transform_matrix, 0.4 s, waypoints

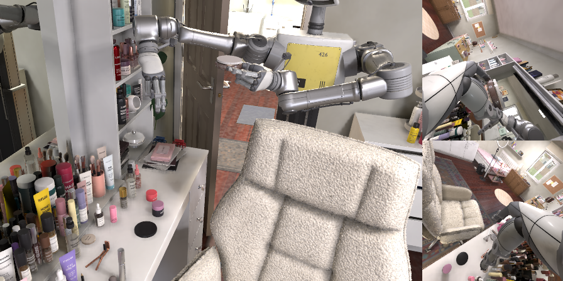R 612 -510 498, 1 1 -100, 90 44 2, 103, tips 9 -10 133, 25 107 137, 7 112 135, -11 44 72. L 561 -291 624, 9 -94 34, -100 -8 6, 49, tips 12 -8 134, 16 -98 136, 7 -49 67, -12 -47 60. Camera 1656 -189 921, -88 -12 -45, -16 98 6
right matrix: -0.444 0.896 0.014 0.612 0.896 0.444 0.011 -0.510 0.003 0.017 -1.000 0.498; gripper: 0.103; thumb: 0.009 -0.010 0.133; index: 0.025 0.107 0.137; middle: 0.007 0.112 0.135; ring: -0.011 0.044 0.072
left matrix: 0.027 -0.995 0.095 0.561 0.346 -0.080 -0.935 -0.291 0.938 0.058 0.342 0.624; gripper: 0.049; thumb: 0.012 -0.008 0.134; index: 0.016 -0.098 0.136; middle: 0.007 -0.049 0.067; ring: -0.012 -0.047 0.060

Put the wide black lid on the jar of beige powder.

right matrix: -0.148 0.989 0.020 0.629 0.989 0.148 0.005 -0.518 0.002 0.021 -1.000 0.389; index: 0.025 0.111 0.135; ring: -0.011 0.044 0.071
left matrix: 0.026 -0.995 0.095 0.561 0.346 -0.080 -0.935 -0.291 0.938 0.057 0.342 0.624; gripper: 0.034; thumb: 0.015 -0.055 0.123; index: 0.020 -0.053 0.129; middle: 0.007 -0.048 0.068
